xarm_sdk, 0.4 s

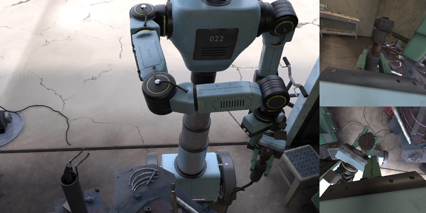R 393 97 265, 1 0 -100, 40 -92 1, 3. L 456 112 200, 89 -45 -11, -45 -89 1, 33. Camera 909 -221 989, -68 3 -73, 4 100 0
right.set_servo_cartesian([392.8, 96.6, 264.8, 179.7, -0.8, 23.4])
right.set_gripper_position(21)
left.set_servo_cartesian([456.4, 112.1, 199.8, 173.5, -83.8, -20.3])
left.set_gripper_position(251)

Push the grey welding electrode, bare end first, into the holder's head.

right.set_servo_cartesian([408.1, 102.5, 271.6, 179.8, -3.5, 22.2])
right.set_gripper_position(3)
left.set_servo_cartesian([456.0, 111.9, 200.4, 173.5, -83.7, -20.2])
left.set_gripper_position(0)
